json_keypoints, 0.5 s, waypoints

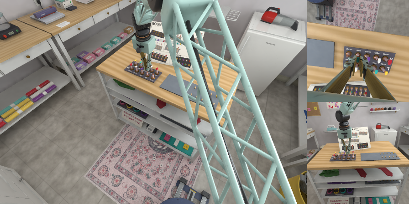R 732 714 96, 11 0 -99, 0 100 0, 11. Camera 44 248 778, 52 31 -80, 51 -86 0
{"arm": {"points": [718.7, 714.2, 215.3, 731.5, 699.1, 95.9, 731.5, 729.9, 96.0]}}

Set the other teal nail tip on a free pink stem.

{"arm": {"points": [719.1, 714.5, 199.3, 731.7, 704.5, 80.0, 731.5, 724.5, 80.0]}}
